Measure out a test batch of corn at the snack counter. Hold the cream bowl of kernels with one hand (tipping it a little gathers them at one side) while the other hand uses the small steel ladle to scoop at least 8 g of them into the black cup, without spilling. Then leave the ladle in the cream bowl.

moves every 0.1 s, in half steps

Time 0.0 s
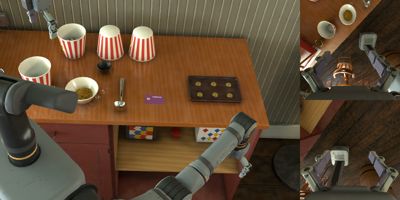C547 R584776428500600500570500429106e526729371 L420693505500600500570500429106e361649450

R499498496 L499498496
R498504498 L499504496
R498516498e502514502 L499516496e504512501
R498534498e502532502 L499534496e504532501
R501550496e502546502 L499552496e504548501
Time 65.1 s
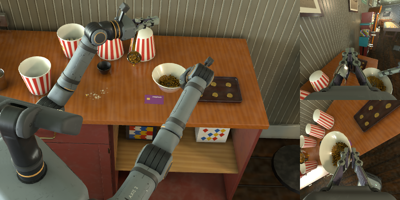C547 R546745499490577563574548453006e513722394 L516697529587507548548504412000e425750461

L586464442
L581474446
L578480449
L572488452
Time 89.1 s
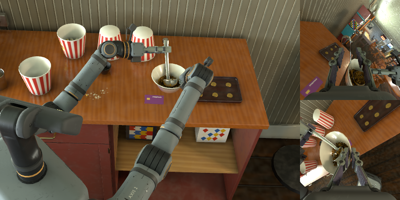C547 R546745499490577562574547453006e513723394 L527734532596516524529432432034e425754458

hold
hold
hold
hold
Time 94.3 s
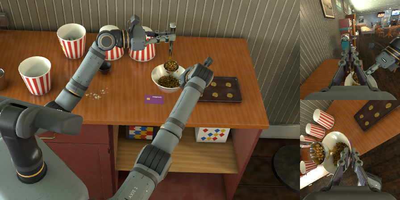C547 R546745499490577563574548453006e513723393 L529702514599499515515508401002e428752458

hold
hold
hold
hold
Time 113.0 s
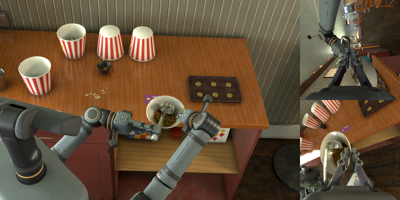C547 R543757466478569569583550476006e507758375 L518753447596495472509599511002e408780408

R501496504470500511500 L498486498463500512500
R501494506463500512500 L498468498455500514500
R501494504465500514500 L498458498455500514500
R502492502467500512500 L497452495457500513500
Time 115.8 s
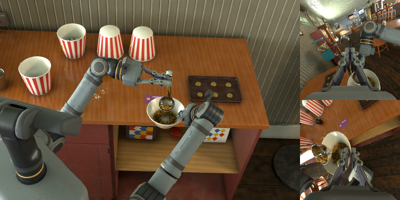C547 R543757467475577559581550470006e510752379 L526713471597501474476533409002e423767444

L507474528481498507500
hold
L497494493
hold
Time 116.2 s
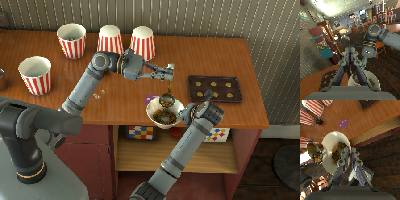C547 R543757467475577559581550470006e510752379 L526711473597501475476528407002e425764447

hold
hold
hold
hold
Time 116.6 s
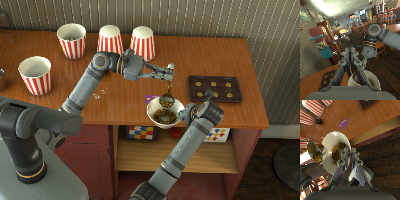C547 R543757467475577559581550470006e510752379 L526711474597501475476528407002e425764447

L480496519500498500500
L464496544500496500500
R498496498502500500500 L447500566500494500500
L444500573498492500500
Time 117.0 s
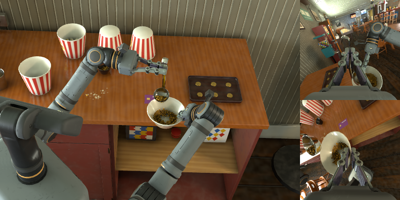C547 R543757467475577559581550470006e510752379 L521711480597501477477528407002e418762452

L442504575498490500500
L444504575498490500500
R499496494 L444508575498488500500
L444510575498486500500
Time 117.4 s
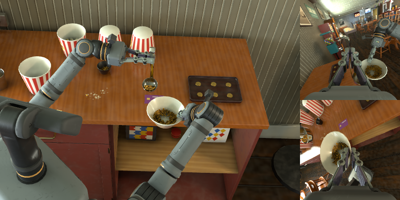C547 R543757467475577559582550470006e510752379 L511712495598501483483526405002e403756459

L443514577498484500500
L445516577498484500500
L446522576498486502500
L448524574498486502500
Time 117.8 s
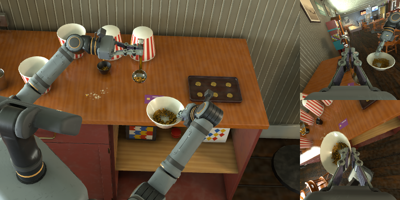C547 R543757467475577559582550470006e510752379 L500716511600502493493525403002e392751462

L448528574498482502500
L450530572498480500500
L451534570498478502500
L451536570496478501500
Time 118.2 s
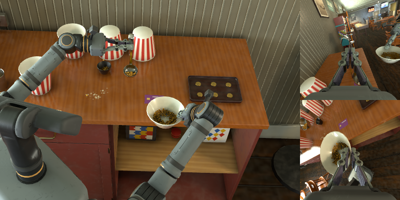C547 R543757467475577559582550470006e510752379 L492722523600502503502523403002e384747463

L453538571496478501500
L453540571496478501500
L453542571496476501500
L453542571496474501500
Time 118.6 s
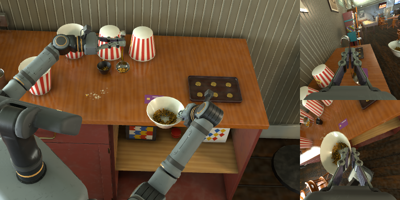C547 R543757467475577559582550470006e510752379 L482730539598503518517520404002e381745463

L451544568496474501500
L451544568496474501500
L451544570496474501500
L451542570496474501500
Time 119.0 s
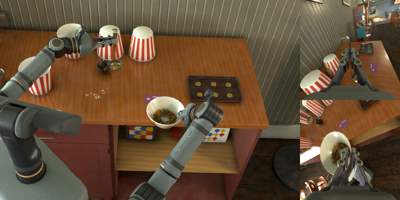C547 R543757467475577559582550470006e510752379 L474739552594505533532517407002e380745462

L451540570496474501500
L449540570496474501500
L449540568496474501500
L449538568496476501500
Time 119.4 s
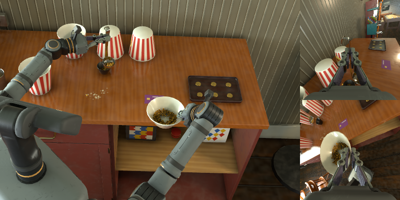C547 R543757467475577559582550470006e510752379 L466746564589506546544516412002e383746463

L451534566496476501500
L452532564496476501500
L452528560496478501500
L457524555496480501500
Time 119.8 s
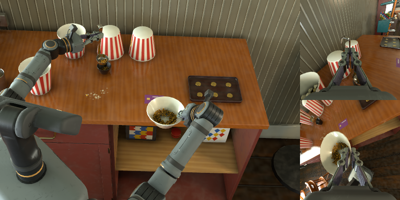C547 R543757467475577559582550470006e510752379 L457753577582508557556514418002e388745465

L471514535
hold
hold
hold
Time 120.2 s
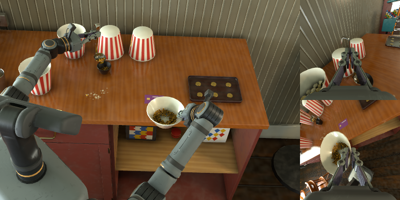C547 R543757467475577559582550470006e510752379 L453755582578509562560513421002e391744467

hold
hold
hold
hold
L499490494
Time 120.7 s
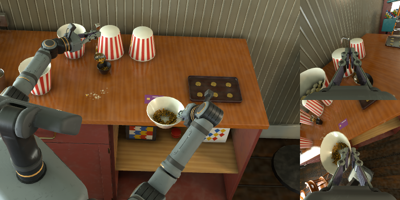C547 R543757467475577559582550470006e510752379 L453755582578509561560513421002e391744467

L499490494
hold
hold
hold
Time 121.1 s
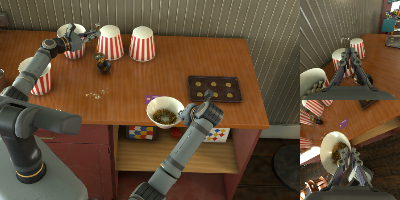C547 R543757467475577559582550470006e510752379 L453755582578509561560513421002e391744467

hold
L520492481515498521500
L539490466527498540500
L555492455537498553500
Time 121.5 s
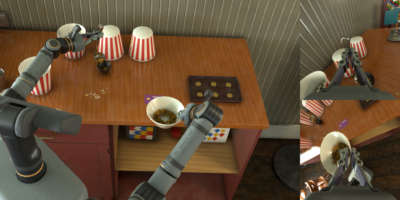C547 R543757467475577559582550470006e510752379 L458754579576515564558530424002e389745465

L558498451539500556500
L560506452539502554500
L559514454537502553500
L556522457537502551500
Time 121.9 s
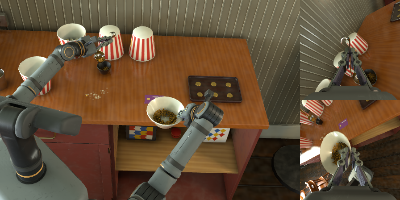C547 R543757467475577559582550470006e510752379 L469756571569524568541564435002e389750462

L552530461535500551500
L548536462534500549500
L543538463532500546500
L539540466531500544500
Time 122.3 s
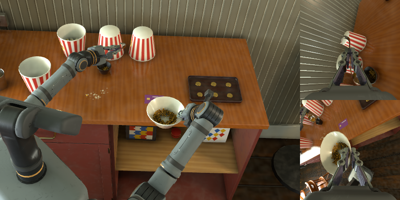C547 R543757467475577559582550470006e510752379 L477764565561529573519585451002e395757457

L536542472531500544500
L531544475527500541500
L527544476525500539500
L524544478526500537500
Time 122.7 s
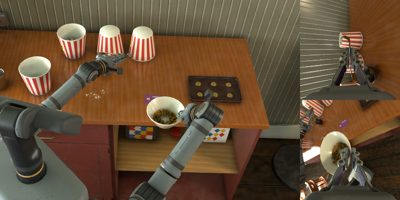C547 R543757467475577559582550470006e510752379 L483772562554531579495594466002e402763452

L522544480526500537500
L520546481526500535500
L517544483526498535500
L515544484524498535500
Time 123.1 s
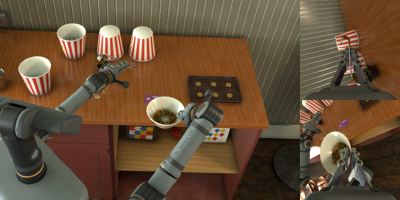C547 R543757467475577559582550470006e510752379 L486780559548529583477595480002e409767447

L512540488523500533500
L510536490519500530500
L508530491516500525500
L503518492511500516500
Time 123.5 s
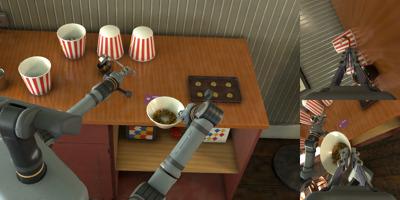C547 R543757467475577559582550470006e510752379 L488787558542527587459591492002e414768444

L501506494
hold
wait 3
L498496498
hold
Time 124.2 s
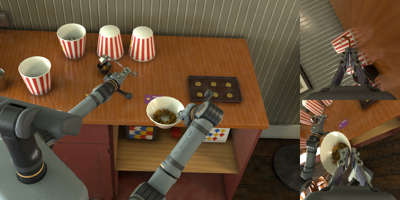C547 R543757467475577559582550470006e510752379 L489789558541527587456590494002e415769443

hold
hold
L497474495499500496500
L497446495496500491500
L494406499489500482500
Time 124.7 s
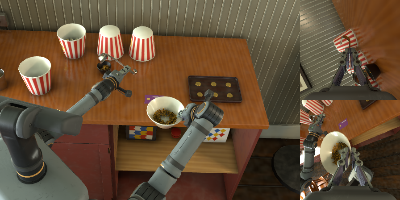C547 R543757467475577559581550470006e510752379 L488784558542527587459591492002e413769444

R499492496 L494380499482500474500
R493480505502498502500 L504382487479502472500
R487468514502494502500 L515400472479506472500
R486464522502492502500 L525410462477508469500
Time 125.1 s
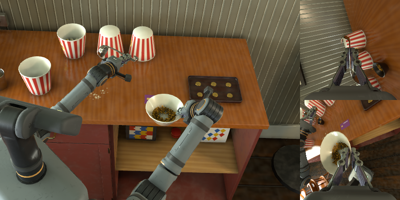C547 R542754469473576559582550472006e511750380 L489765555548530582475595480002e409766448

R488470522500490500500 L528406456474508467500
R492480521502490500500 L527396450468510462500
R494490519502490500500 L526388446467510459500
R499506518502490502500 L525384441465512457500
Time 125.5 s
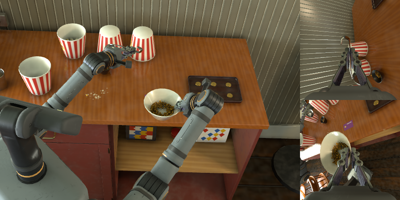C547 R541751474470577557584550477006e512745384 L494747547560532573496592462002e407763452

R501518518502488500500 L526384438463512455500
R500528520502490500500 L527388432462512452500
R498534520502490500500 L525394427462512452500
R494536523502492502500 L524404423462512454500
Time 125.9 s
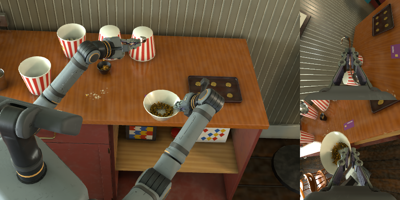C547 R541757478466577555585550483006e514742385 L499728535573529561518579441002e405758457

R487534526502492502500 L525414417463512455500
R481530529502492500500 L528430412463512455500
R476524532502492500500 L531446406462510454500
R472516532502494500500 L534468402463510455500
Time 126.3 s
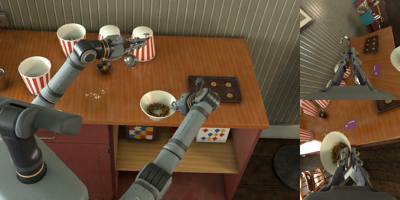C547 R537763485463576553586550488006e514738387 L504716520584520551533556424002e404758458

R470508531502496500500 L539484399465510457500
R478500520 L541504398469510460500
L543518398470510464500
R497496495 L542532402472510466500
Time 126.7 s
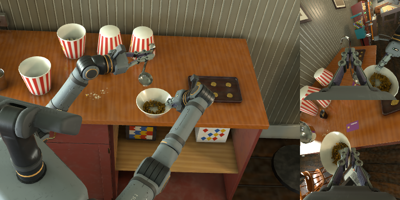C547 R534765489463577553586549489006e513734390 L511718503590508543539531413002e409767447

L538538413473508471500
L518538457464504473500
L497538506453502477500
R496496497500500502500 L482544543443502478500
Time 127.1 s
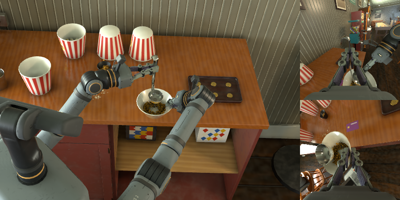C547 R534764488463576553586549489006e513734389 L514725496592503539539502408002e411774435

L475550559441500477500
L476558555441498477500
L480560543443498479500
L484564534445498480500
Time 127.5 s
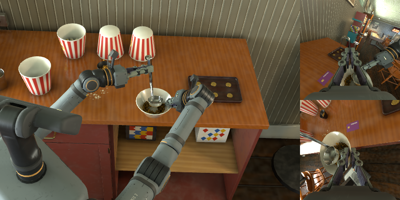C547 R534765489463577553586549489006e513734390 L510736507593505538537463414002e400770441

L486564530447500480500
L487566528453500481500
L487562524456500484500
L491552517466498488500
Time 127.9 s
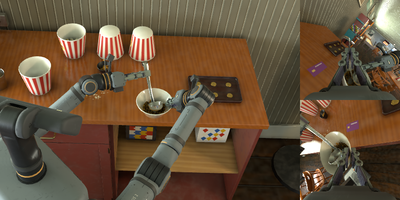C547 R534765489463577553586549489006e513734390 L508748512593505536531436430002e396770441

L494540509473498491500
L498528500483500495500
L498518498491500496524
hold
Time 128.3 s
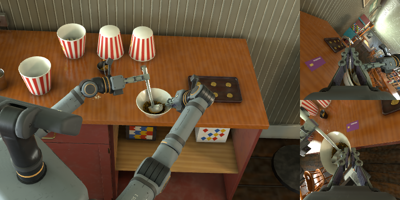C547 R534765489463577553586549489006e513734390 L508754513593505536528428437004e396770440

hold
hold
hold
hold
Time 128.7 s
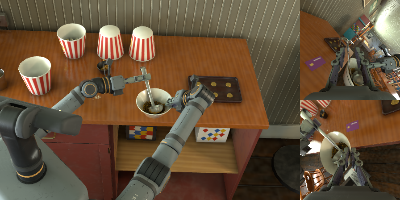C547 R534765489463577552586549489006e513734390 L508754513593505536528428437030e396771440

hold
hold
hold
hold
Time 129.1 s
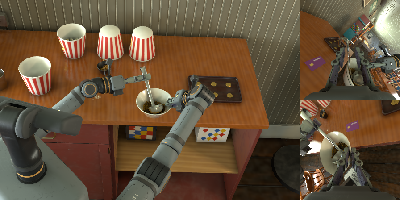C547 R534765489463577553586549489006e513734390 L508754513593505536528428437030e396771440

hold
R499494494
hold
hold
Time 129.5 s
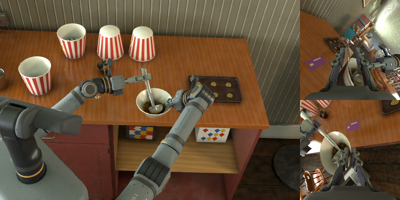C547 R534765489463577553586549489006e513734390 L508754513593505536528428437030e396770440

hold
hold
hold
hold
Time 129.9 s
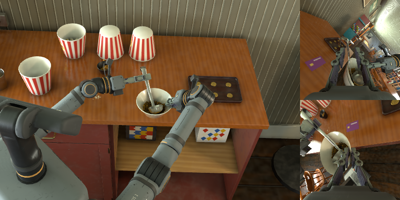C547 R534765489463577553586549489006e513734390 L508754513593505536528428437030e396771440

hold
hold
hold
hold
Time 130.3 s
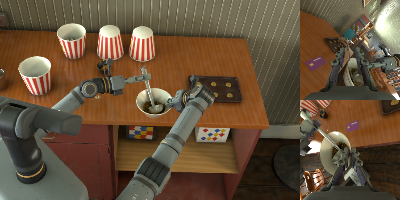C547 R534765489463577553586549489006e513734390 L508754513593505536528428437030e396771440

hold
hold
hold
hold
